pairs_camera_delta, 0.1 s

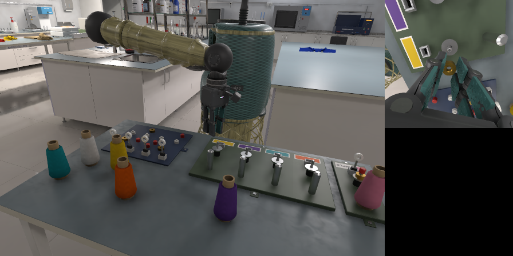R 70 0 809, -3 90 43, -77 25 -59, 20. Camera 455, 3 -90 -43

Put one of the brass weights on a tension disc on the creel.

position x=+17 y=+12 z=-8 rotation rx=-0.3 ry=+0.1 rz=-0.3 grip=-10
